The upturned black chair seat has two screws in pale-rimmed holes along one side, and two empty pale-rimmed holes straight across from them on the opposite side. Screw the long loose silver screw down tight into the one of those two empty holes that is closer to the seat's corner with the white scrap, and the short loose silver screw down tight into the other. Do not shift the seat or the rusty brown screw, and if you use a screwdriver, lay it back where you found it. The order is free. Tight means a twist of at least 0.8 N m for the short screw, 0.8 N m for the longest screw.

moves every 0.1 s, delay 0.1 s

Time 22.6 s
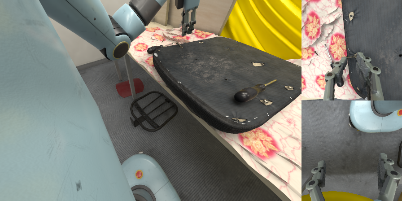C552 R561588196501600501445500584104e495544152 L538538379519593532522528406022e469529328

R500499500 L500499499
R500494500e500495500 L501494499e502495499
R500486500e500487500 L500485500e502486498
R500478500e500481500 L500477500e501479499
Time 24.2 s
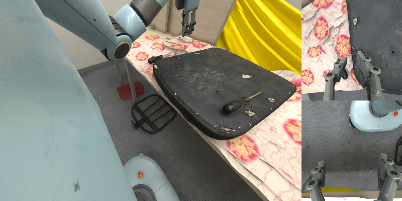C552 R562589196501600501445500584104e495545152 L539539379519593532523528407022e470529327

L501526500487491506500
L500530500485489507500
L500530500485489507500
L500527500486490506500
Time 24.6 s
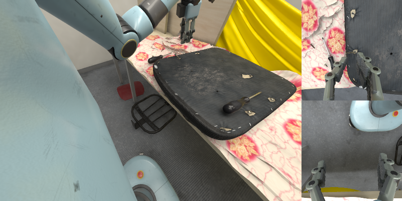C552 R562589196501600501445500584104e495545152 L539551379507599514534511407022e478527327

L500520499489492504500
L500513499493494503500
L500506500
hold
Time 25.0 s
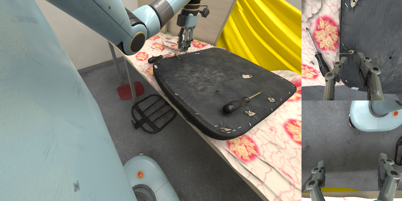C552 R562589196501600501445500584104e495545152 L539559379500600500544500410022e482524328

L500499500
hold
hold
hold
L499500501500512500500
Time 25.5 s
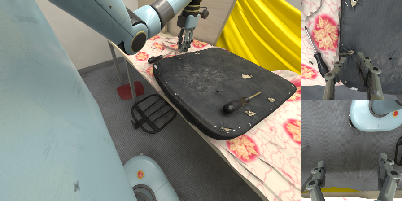C552 R562589196501600501445500584104e495545152 L539559379500600501544501410022e482524328

L499500502500526500500
L498501503500537500500
L498501503500544500500
L498502503500548501500
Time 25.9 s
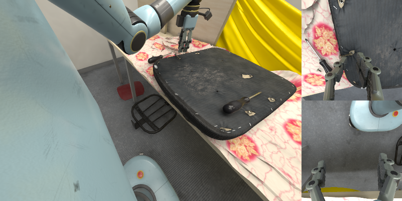C552 R562589196501600501445500584104e495545152 L538559380500600500504500400022e482524329

L498502503500549501500
L499501503500549500500
L498501504500549500500
L498501504500550500500
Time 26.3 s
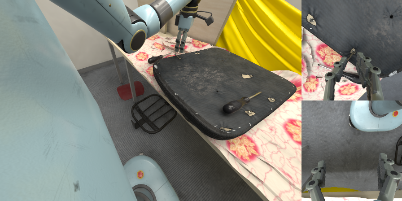C552 R562589196501600501445500584104e495545152 L538560382500600500437500422022e482523329

L498502503500550500500
L498502503500549500500
L498502503500549500500
L498501504501549500500
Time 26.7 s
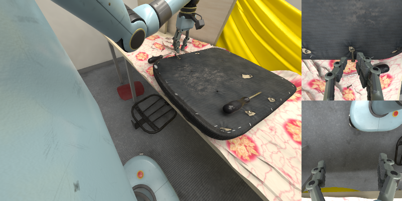C552 R562589196501600501445500584104e495545152 L537561383500600500401500484022e481523330

L498501504501549500500
L497501504500549501500
L498501503500549501500
L498502503500549500500
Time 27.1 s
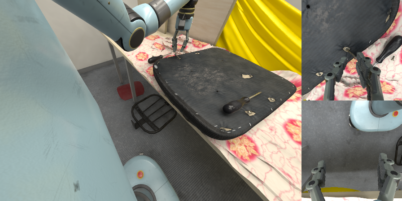C552 R562589196501600501445500584104e495545152 L536562385499600500415500553022e481522330

L498502503500549500500
L498502504501549500500
L498501504501549500500
L498501503500549500500
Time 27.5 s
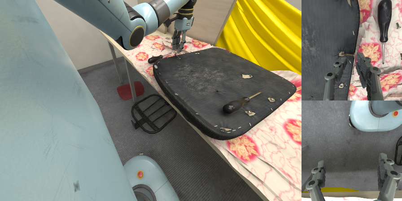C552 R562589196501600501445500584104e495545152 L535563387500600500472500596022e481522331

L498501503500549500500
L498502503501549500500
L498502504501549500500
L498502504500549500500
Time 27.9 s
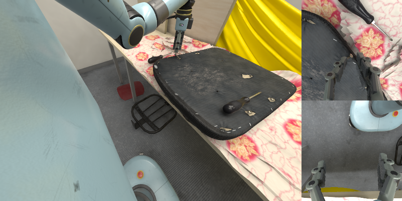C552 R562589196501600501445500584104e495545152 L535563388500600500543500590022e480521332

L498501504500547500500
L498500502501538500500
L499500501501527500500
L499500501500514500500
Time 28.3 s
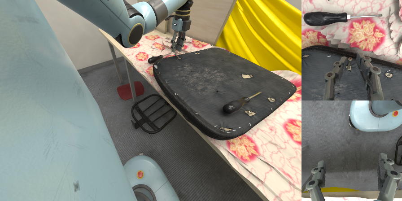C552 R562589196501600501445500584104e495545152 L534564389500600500587500549022e480521332

L500500501
hold
hold
L499505499
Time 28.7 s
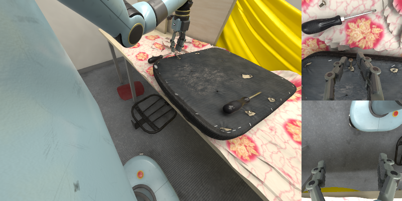C552 R562589196501600501445500584104e495545152 L534564390500600500591500542022e480521332

L498510498501499501500
L498508499
hold
hold
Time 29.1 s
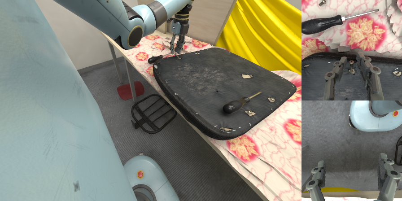C552 R562589196501600501445500584104e495545152 L533567389499600501590500543022e480522331

hold
L500500499
L500502499
L500503500
L500503500499500499500
L500502500
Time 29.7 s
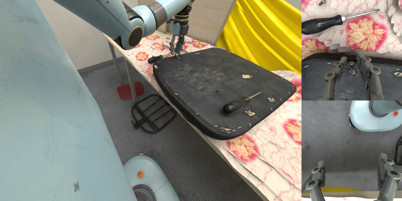C552 R562589196501600501445500584104e495545152 L533568389500600500590500543022e480522331

L500502500
L500502500
L500502500
L499503500
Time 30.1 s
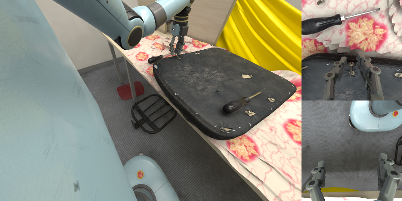C552 R562589196501600501445500584104e495545152 L533569389500600500590500543022e480522331

L500503499
L500500500
hold
L500500500500500500503
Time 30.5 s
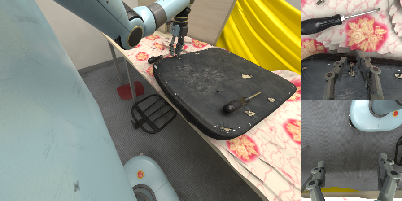C552 R562589196501600501445500584104e495545152 L533569389500600500590500543022e480522331

hold
hold
hold
L499500499
L499499498
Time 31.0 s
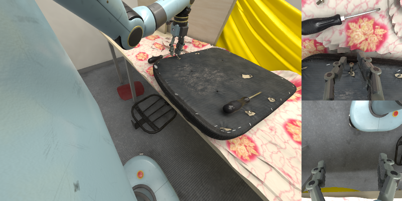C552 R562589196501600501445500584104e495545152 L533569389500600500590500543025e480522331

hold
hold
hold
L500500500500500500484
hold
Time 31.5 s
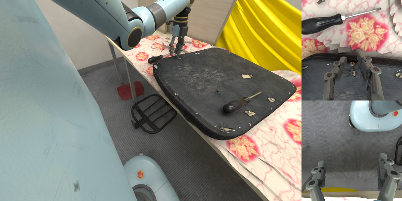C552 R562589196501600501445500584104e495545152 L533569389500600500590500543025e479522331

hold
hold
hold
hold
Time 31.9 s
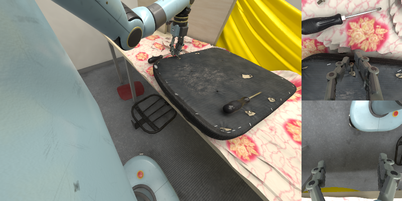C552 R562589196501600501445500584104e495545152 L533569389500600500590500543012e479522331

hold
L500499500
hold
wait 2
L500487500
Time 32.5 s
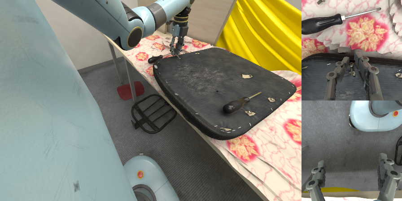C552 R562589196501600501445500584104e495545152 L533569389500600500590500543011e479522331

L500475500500499499500
L502474499498489493500
L503482498495477487500
L503490497492468484500
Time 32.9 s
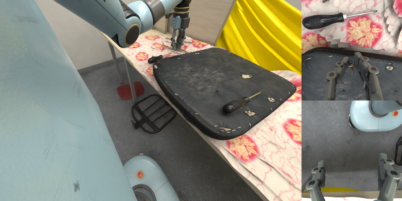C552 R562589196501600501445500584104e495545152 L534560389510600498582493557011e475521334

L503495496488464482500
L503497495484463483500
L503497495481463485500
L503497495477463487500
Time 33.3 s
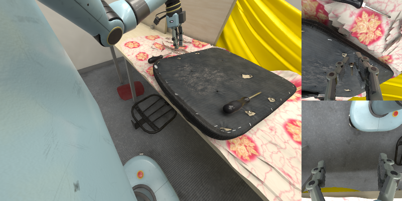C552 R562589196501600501445500584104e495545152 L535558387535593490539495592011e461521336

L502497494475464489500
L501497495473465490500
L501497495471466491500
L501497495470467492500
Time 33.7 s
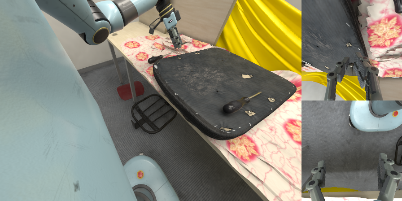C552 R562589196501600501445500584104e495545152 L536557385556581480491530595011e452520337

L501498496468468493500
L501498496467469494500
L501497496466471495500
L500497496465472495500
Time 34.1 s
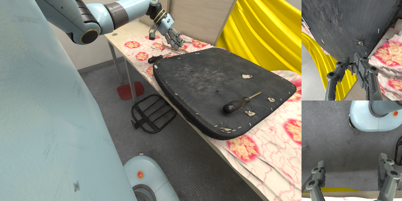C552 R562589196501600501445500584104e495545152 L537556383571566475461566564011e446520336

L500497497464473495500
L500498497463474495500
L501498497462475496500
L501498497461477496500
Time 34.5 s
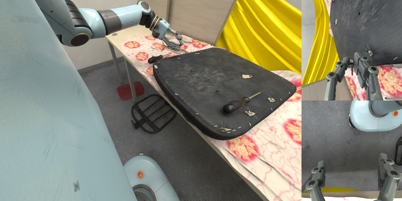C552 R562589196501600501445500584104e495545152 L537555381586546476452588495011e438522334

L501497498460478495500
L500498498460479495500
L500498498459480495500
L500497498459481494500
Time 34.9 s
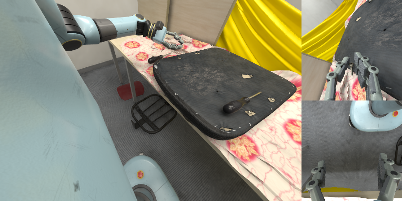C552 R562589196501600501445500584104e495545152 L537554381595527483469568433011e433524330

L500497498458483493500
L500498498457484493500
L500500498460486493500
L500507499473491495500
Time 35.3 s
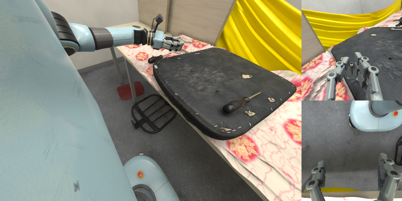C552 R562589196501600501445500584104e495545152 L538553380599511495493516402011e430527325

L500513499488496497500
L500510499
hold
L500500500
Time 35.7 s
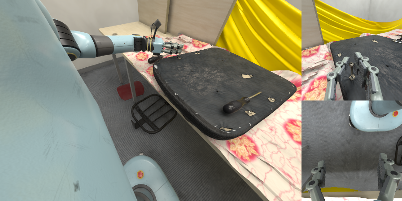C552 R562589196501600501445500584104e495545152 L537557380600508497497506400011e431529323

hold
L500500500500500501500
L500501500
L500503500500500502500
L500505499500499502500
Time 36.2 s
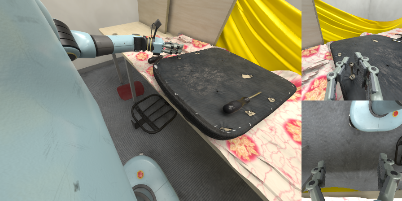C552 R562589196501600501445500584104e495545152 L538558380600509497497506400011e431529323

L500504499500499502500
L499503499
hold
L500500500
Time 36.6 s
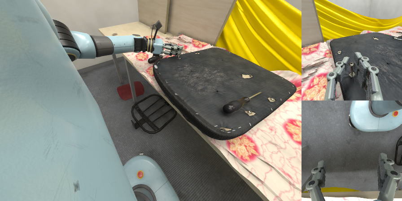C552 R562589196501600501445500584104e495545152 L537559380599512498498506400011e431529323

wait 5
L501500499
hold
L501501500
hold
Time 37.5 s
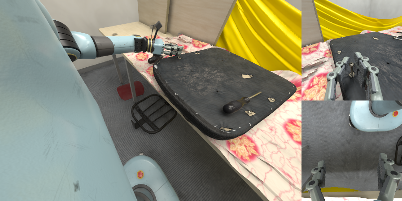C552 R562589196501600501445500584104e495545152 L538559380599512498498505400011e431530323

hold
L500500500
hold
L501501499
hold
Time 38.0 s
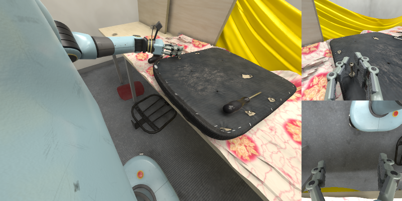C552 R562589196501600501445500584104e495545152 L538560380599512498498505400011e432530323

hold
L500500500
hold
L501501500
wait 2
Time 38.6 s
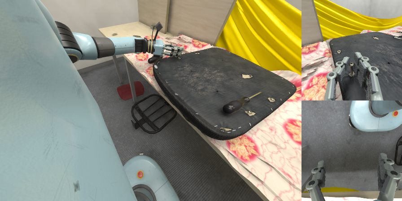C552 R562589196501600501445500584104e495545152 L538561380599512498498505400011e433530322

L500500500
L501500500
hold
L501500500
hold
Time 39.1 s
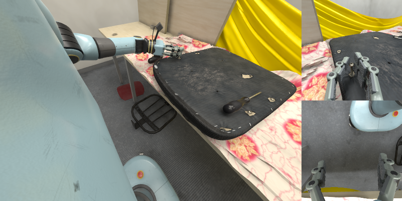C552 R562589196501600501445500584104e495545152 L539561380599512498497505400011e433530322

hold
L500500500
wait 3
L501500500
hold
L501501500
hold
hold
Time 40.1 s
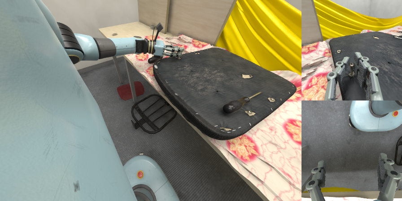C552 R562589196501600501445500584104e495545152 L539561380599512498497506400011e434531322

hold
hold
L500501500
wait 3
L500501500500502501497
L500500500500506501500
L500500500500508500500
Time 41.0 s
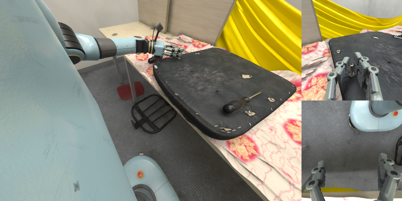C552 R562589196501600501445500584104e495545152 L539561380599512494494505400010e435530323

L500501500500508500500
L500500500500508500500
L500500500500509500500
L500501500500509500500
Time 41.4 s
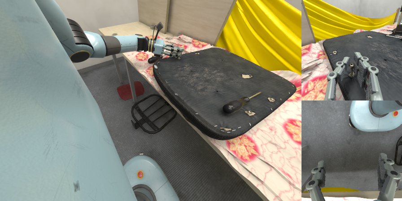C552 R562589196501600501445500584104e495545152 L539561380598511482481505402010e442529327

L500501500501509501500
L500500500501508501500
L500500501500508500500
L500500501500509500500
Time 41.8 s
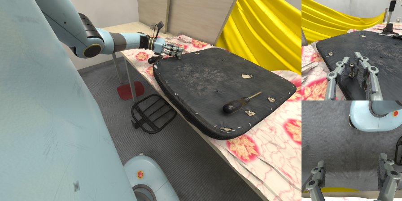C552 R562589196501600501445500584104e495545152 L539561380595512470469506405010e450527331

L500501501500509501500
L500500500500507501500
hold
hold
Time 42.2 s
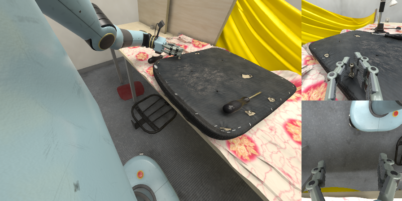C552 R562589196501600501445500584104e495545152 L539561379591512461460505409010e458524334

hold
hold
L499499501
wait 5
L500499501
hold
L499498501
hold
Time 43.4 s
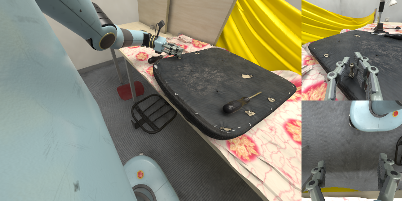C552 R562589196501600501445500584104e495545152 L539561379591512461460505409010e458524334

hold
hold
hold
L500500500
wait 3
L499499500500500500512
hold
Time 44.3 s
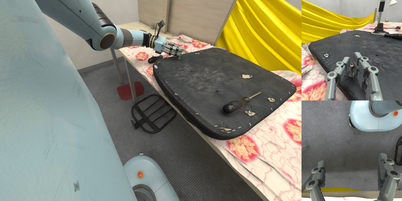C552 R562589196501600501445500584104e495545152 L539561379591512461460505409010e458524334

hold
hold
hold
hold
L500495501501500502500
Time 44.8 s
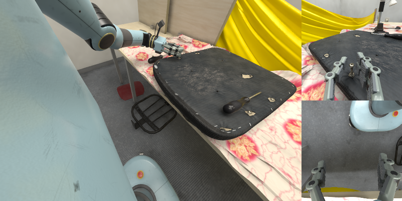C552 R562589196501600501445500584104e495545152 L539561379591512461460505409022e458524334

L500491501503499505500
L499489501504498510500
L499490500503496515500
L499494501501492520500
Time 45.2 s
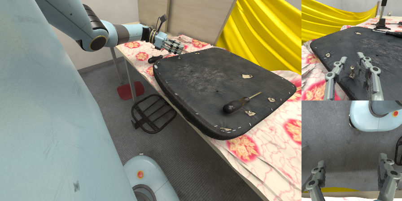C552 R562589196501600501445500584104e495545152 L539557380589527464462504408022e448524333

L500499501500488523500
L500501501499486525500
L500501501498485526500
L500501501498484526500
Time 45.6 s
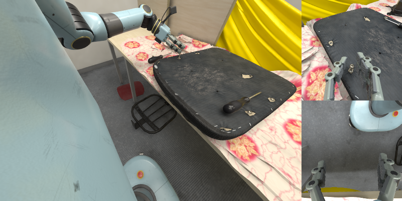C552 R562589196501600501445500584104e495545152 L539558380579559480481493402022e440522333

L501502500498484526500
L501503500498484527500
L501502501498484527500
L501502500498484528500
